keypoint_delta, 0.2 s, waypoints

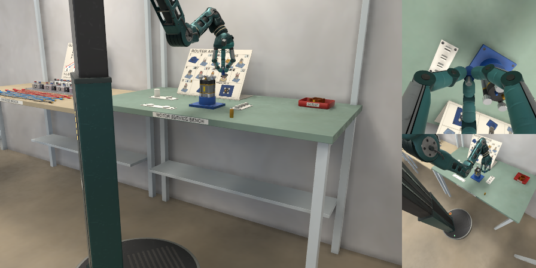R 103 128 1588, 1 100 0, -84 1 54, 10, tips 0 -13 151, 11 6 150, -12 7 151. Base. Camera 1166, 0 26 96, 100 0 0

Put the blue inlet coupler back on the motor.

R466499550489500506506500496t500512494i484491490m517491490 B500500500
